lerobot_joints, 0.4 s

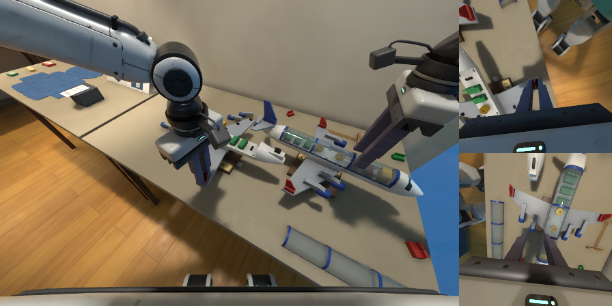R joints 118 67 -99 115 -73 101 -12, 383 -312 201, 0 0 -100, 87 -50 0, 45. L joints 128 21 -120 114 120 -65 128, 369 69 132, 0 -1 -100, -78 63 0, 13. Torso joints 270. Base. Head 0 49. Camera 148 0 476, 66 0 -75, 0 -100 0
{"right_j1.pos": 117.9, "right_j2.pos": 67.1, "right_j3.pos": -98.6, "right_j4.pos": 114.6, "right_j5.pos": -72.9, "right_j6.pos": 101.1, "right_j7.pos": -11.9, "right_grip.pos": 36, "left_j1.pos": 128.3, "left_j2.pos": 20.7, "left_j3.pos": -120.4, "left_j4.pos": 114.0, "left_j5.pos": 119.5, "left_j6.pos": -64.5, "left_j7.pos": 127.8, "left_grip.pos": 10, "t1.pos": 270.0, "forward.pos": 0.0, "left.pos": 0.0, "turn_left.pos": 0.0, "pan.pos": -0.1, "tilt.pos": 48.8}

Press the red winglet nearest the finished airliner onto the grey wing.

{"right_j1.pos": 117.8, "right_j2.pos": 67.1, "right_j3.pos": -98.6, "right_j4.pos": 114.6, "right_j5.pos": -72.9, "right_j6.pos": 101.1, "right_j7.pos": -11.9, "right_grip.pos": 36, "left_j1.pos": 128.3, "left_j2.pos": 20.8, "left_j3.pos": -123.7, "left_j4.pos": 114.3, "left_j5.pos": 118.6, "left_j6.pos": -62.1, "left_j7.pos": 135.8, "left_grip.pos": 0, "t1.pos": 269.7, "forward.pos": 0.0, "left.pos": 0.0, "turn_left.pos": 0.0, "pan.pos": -0.1, "tilt.pos": 48.7}
